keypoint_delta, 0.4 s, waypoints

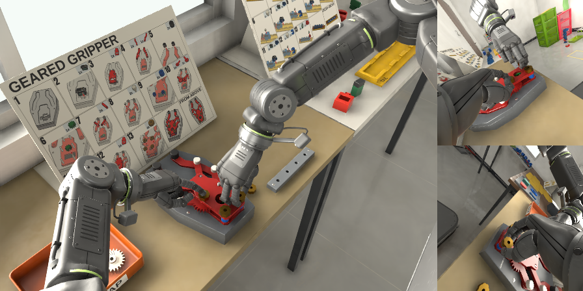R 50 625 465, 1 100 2, -66 2 -75, 16, tips 12 25 104, 20 54 105, 5 54 104, -8 33 51, -18 33 46. L -66 635 439, 35 93 -5, -68 22 -70, 0, tips 27 -65 79, 24 -92 102, 4 -33 54, -8 -31 50, -19 -31 46. Base. Camera 701, 1 72 69, 100 -1 0

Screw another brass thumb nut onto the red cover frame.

R500500500495500476504499517t502510497i499495499m500496499r500501497l500500497 L501504501496501497496502497t500500500i497510502m500500500r500500499l501500500 B500500500
